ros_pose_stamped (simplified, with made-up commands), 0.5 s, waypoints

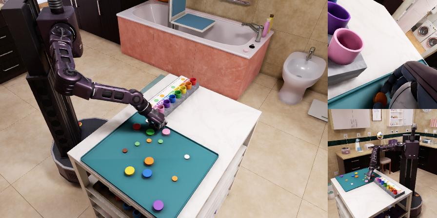R 471 -486 12, 0 0 -100, 96 -29 0, 9, tips 14 23 91, 15 52 92, 5 37 59, -9 34 53, -18 33 48. Base. Camera 365 -1249 823, 13 73 -67, 99 -16 1
pose: {position: {x: 0.4712, y: -0.4859, z: 0.0123}, orientation: {x: -0.804, y: -0.594, z: 0.000, w: 0.000}}
gripper: {position: 0.0091}
thumb: {thumb_x: 0.0142, thumb_y: 0.0227, thumb_z: 0.0910}
index: {index_x: 0.0148, index_y: 0.0521, index_z: 0.0916}
middle: {middle_x: 0.0052, middle_y: 0.0367, middle_z: 0.0589}
ring: {ring_x: -0.0085, ring_y: 0.0341, ring_z: 0.0528}
little: {little_x: -0.0180, little_y: 0.0330, little_z: 0.0479}
base: {forward: 0.0000, left: 0.0000, turn_left: 0.000}

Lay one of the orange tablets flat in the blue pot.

pose: {position: {x: 0.5044, y: -0.4349, z: 0.0779}, orientation: {x: -0.837, y: -0.547, z: -0.001, w: 0.000}}
gripper: {position: 0.0064}
thumb: {thumb_x: 0.0141, thumb_y: 0.0240, thumb_z: 0.0901}
index: {index_x: 0.0149, index_y: 0.0488, index_z: 0.0903}
middle: {middle_x: 0.0052, middle_y: 0.0367, middle_z: 0.0575}
ring: {ring_x: -0.0086, ring_y: 0.0342, ring_z: 0.0522}
little: {little_x: -0.0181, little_y: 0.0340, little_z: 0.0459}
